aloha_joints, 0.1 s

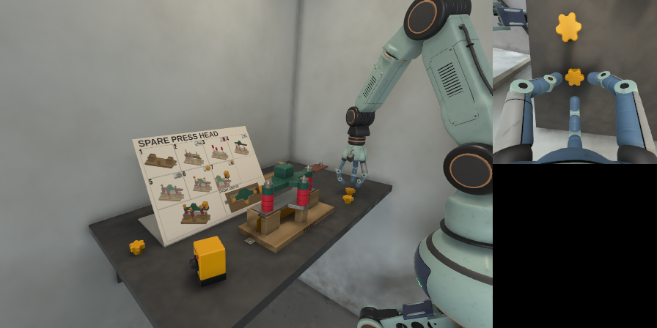R joints 43 11 127 13 35 -17, 250 -250 57, -1 1 -100, 81 -59 -1, 45, tips 0 -31 147, 27 16 147, -26 15 146. Torso joints 188. Base. Camera 210 729 391, 44 -85 -29, -89 -46 1
[0.748, 0.196, 2.213, 0.219, 0.616, -0.293, 0.32, 0.000, -0.031, 0.147, 0.027, 0.016, 0.147, -0.026, 0.015, 0.146, 0.188, 0.000, 0.000, 0.000]

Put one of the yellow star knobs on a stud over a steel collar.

[0.747, 0.242, 2.222, 0.246, 0.565, -0.311, 0.32, 0.000, -0.032, 0.147, 0.027, 0.015, 0.147, -0.026, 0.015, 0.146, 0.188, 0.000, 0.000, 0.000]
